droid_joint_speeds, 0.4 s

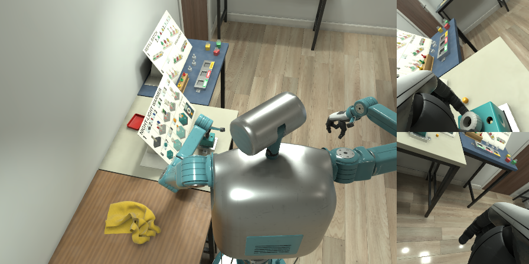R joints 76 84 -83 111 92 -56 -8, 390 -376 192, -21 -6 -98, 81 56 -20, 25, tips 15 19 124, 15 75 126, 6 43 74. L joints 26 25 -29 103 12 -79 34, 506 205 91, -1 0 -100, -100 -4 1, 13, tips 16 -26 124, 15 -65 125, 6 -44 71. Torso joints 415. Base. Camera -577 187 1419, 64 3 -77, -1 -100 -6

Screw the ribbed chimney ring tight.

[0.00, 0.00, 0.00, 0.00, 0.00, 0.00, 0.00, 0.75, 0.000, 0.000, 0.000, 0.000, 0.000, 0.000, 0.000, 0.000, 0.000, 0.40, 0.40, -0.24, -0.54, 1.81, 0.50, -2.23, 1.00, 0.000, 0.000, 0.000, 0.001, 0.004, -0.001, 0.000, -0.001, -0.010, 0.000, 0.000, 0.000, 0.000]
